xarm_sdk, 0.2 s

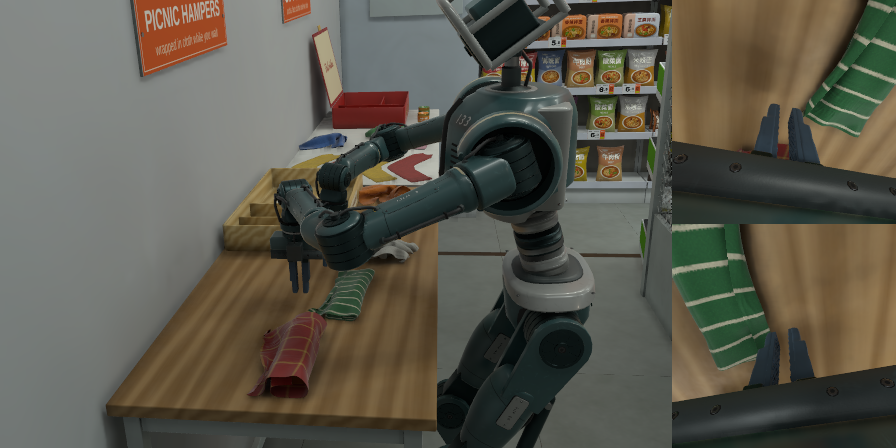R 422 -108 51, 9 1 -100, 100 -1 9, 12. L 463 64 63, 0 0 -100, -100 1 0, 12. Base. Camera 175 1444 706, 14 -93 -34, -99 -13 -4
right.set_servo_cartesian([422.4, -108.1, 51.0, 175.0, -0.5, 89.4])
right.set_gripper_position(91)
left.set_servo_cartesian([462.8, 63.9, 63.1, -179.9, 0.0, -90.5])
left.set_gripper_position(92)
base.move(0.0, 0.0, 0.0)

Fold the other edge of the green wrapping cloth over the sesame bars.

right.set_servo_cartesian([410.0, -107.3, 44.0, 173.2, -0.6, 89.4])
left.set_servo_cartesian([462.8, 63.9, 63.1, -179.9, 0.1, -90.5])
base.move(-0.1, 0.2, 0.0)
